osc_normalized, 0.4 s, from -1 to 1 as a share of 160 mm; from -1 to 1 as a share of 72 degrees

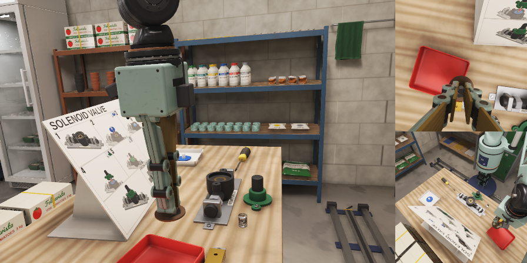R 716 498 124, -1 -2 -100, 0 -100 2, 12. Camera 520 949 362, 27 -93 -23, -96 -27 -6

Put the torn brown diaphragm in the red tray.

[0.059, 0.325, -0.109, -0.003, -0.002, -0.001, 0.90]
